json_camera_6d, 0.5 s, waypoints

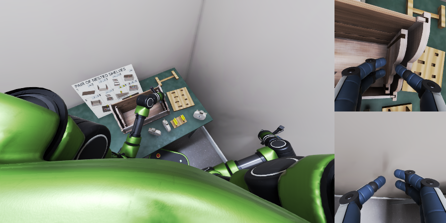R 632 152 670, 77 9 63, 49 55 -68, 16, tips 0 -17 145, 12 16 146, -12 16 146. L -61 -96 839, -1 -3 100, 88 -48 -1, 16, tips 0 18 146, 12 -16 147, -12 -15 147. Base. Camera 861, 0 -42 -91
{"right": {"position": [0.632, 0.152, 0.670], "rotation": [0.405, -0.833, -0.377, 0.487, 0.545, -0.683], "gripper": 0.016, "thumb": [0.000, -0.017, 0.145], "index": [0.012, 0.016, 0.146], "middle": [-0.012, 0.016, 0.146]}, "left": {"position": [-0.061, -0.096, 0.839], "rotation": [-0.477, -0.878, -0.032, 0.879, -0.477, -0.010], "gripper": 0.016, "thumb": [0.000, 0.018, 0.146], "index": [0.012, -0.016, 0.147], "middle": [-0.012, -0.015, 0.147]}, "base": [0.000, 0.000, 0.000]}

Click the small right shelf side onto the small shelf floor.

{"right": {"position": [0.632, 0.152, 0.669], "rotation": [0.404, -0.833, -0.377, 0.487, 0.545, -0.683], "gripper": 0.016, "thumb": [0.000, -0.017, 0.146], "index": [0.012, 0.015, 0.146], "middle": [-0.012, 0.016, 0.146]}, "left": {"position": [-0.061, -0.094, 0.846], "rotation": [-0.478, -0.878, -0.035, 0.879, -0.477, -0.013], "gripper": 0.016, "thumb": [0.000, 0.017, 0.146], "index": [0.012, -0.016, 0.147], "middle": [-0.012, -0.015, 0.147]}, "base": [0.000, 0.000, 0.000]}
